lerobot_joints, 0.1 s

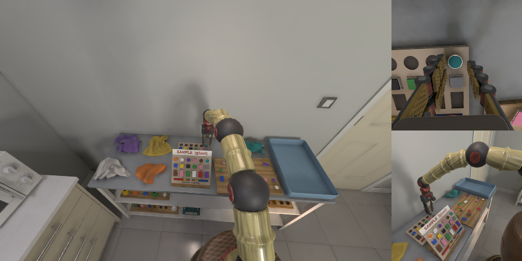R joints 6 51 23 51 0 55 10, 799 -85 857, 0 0 -100, -28 -96 0, 34. Torso joints 246. Base. Camera 64 173 1742, 70 -16 -70, -22 -98 0
{"j1.pos": 6.3, "j2.pos": 51.0, "j3.pos": 22.7, "j4.pos": 50.8, "j5.pos": 0.0, "j6.pos": 54.8, "j7.pos": 10.2, "grip.pos": 26, "t1.pos": 246.5, "forward.pos": 0.0, "left.pos": 0.0, "turn_left.pos": 0.0}

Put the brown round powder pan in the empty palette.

{"j1.pos": 7.9, "j2.pos": 44.7, "j3.pos": 25.9, "j4.pos": 57.1, "j5.pos": 0.0, "j6.pos": 52.1, "j7.pos": 8.7, "grip.pos": 26, "t1.pos": 246.5, "forward.pos": 0.0, "left.pos": 0.0, "turn_left.pos": 0.0}
